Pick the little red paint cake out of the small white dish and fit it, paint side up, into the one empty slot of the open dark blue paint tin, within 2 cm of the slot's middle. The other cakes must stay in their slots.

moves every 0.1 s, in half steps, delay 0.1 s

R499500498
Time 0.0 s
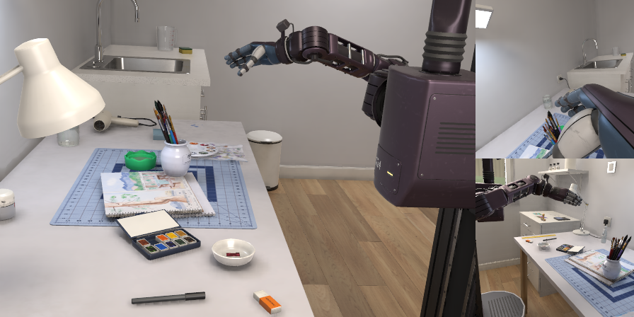C517 R505539580419556485468479593080t513490603i518589604m503590605r489590602l476588586e606543589

Rm500499500
Ri498500500m500484499r500491501l500498501
Ri496500500m500463488r500464495l502480506
Ri496500500m501453468r502447473l505455497
Ri497500500m502466463r502458456l506449473
Rr502481463l503469461
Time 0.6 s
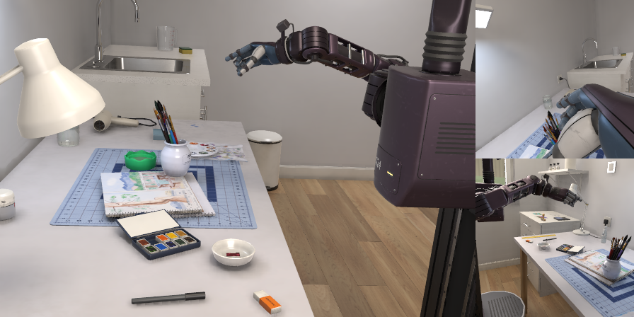C517 R505539580419556485468479593064t513490603i514589604m504544583r490542586l480552589e606543589

Rl501491472
Rm500499495l500500487
Rt500501500i500499500m500500496r500501496l501500495
R492508481494494497500t500512501i500489501r500501497
R485520458483486493500t500515501i500485501
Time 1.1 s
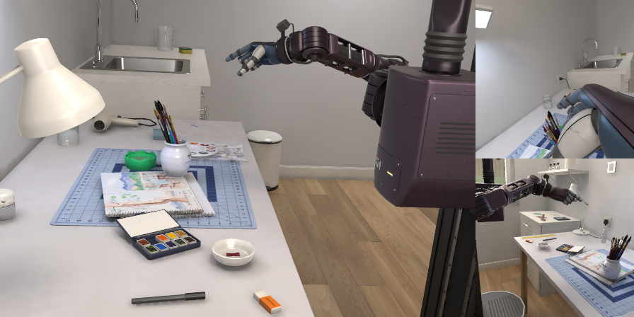C517 R504539580419556484468480593058t513491604i513587604m505537563r491533556l482532551e606543589

R484522457481484494500t500514501i500485501
R491514475489490497500t500512500i500487500
Rt500513500i500488500
Rt500512500i500489500
Rt500509500i500495500
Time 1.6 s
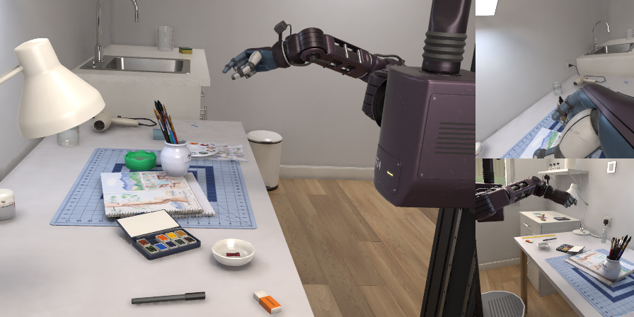C517 R502542573422557472460490591025t513513605i513564605m505537563r492534556l482532550e604542590

Rt500502500i500496500
Ri500499500
R498500496t500505499i500492499m500500499r500500499l500500499
R497500495t500501500i500499500m501500500r500500499
Rt500508498i500493498m500500499
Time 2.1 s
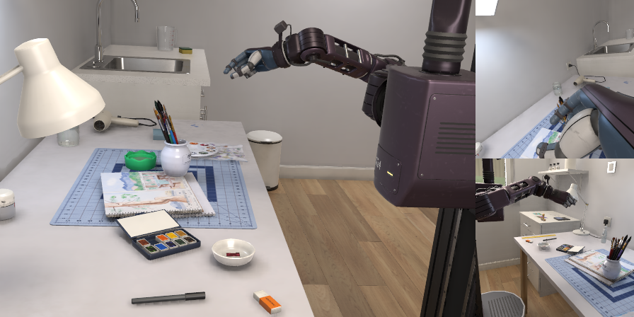C517 R502542573422557472460490591014t513520604i513556605m505536562r492534555l482532550e604542590

Rt500499500i500503500m500500501r500500501l500500501
hold
R499498498t500497501
hold
R496502493497498499500
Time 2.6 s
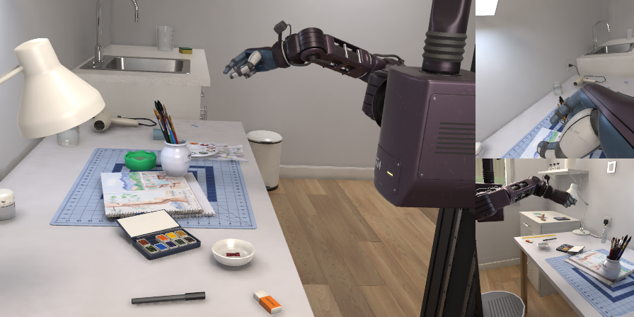C517 R502542573422557472460490591015t513520604i513559605m505536563r492534556l482532550e604542590

R494508480492494498500
R490516464484488495500
R486524448476482493500
R486530432467478488500
R487532416458474486500
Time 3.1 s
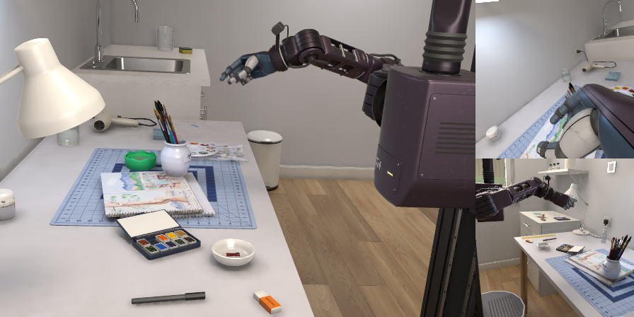C517 R500546565428555458451503587015t513520605i513559605m505536563r492534556l482532551e602542591

R490534401448470483500
R495532389439468478500
R503526378429468474500
R508518375422470469500
R514506377415474464500
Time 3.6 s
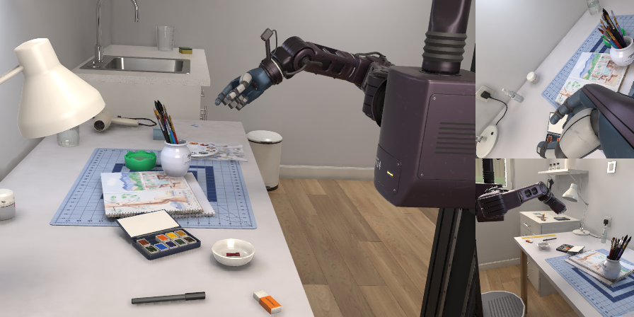C517 R500553538452533419437552559015t513520605i513559605m505536563r492534556l482532551e594541592

R515494383409480458500
R510484392404486452500
R504478405401494442500
R492476422402502435500
R480482438404510427500
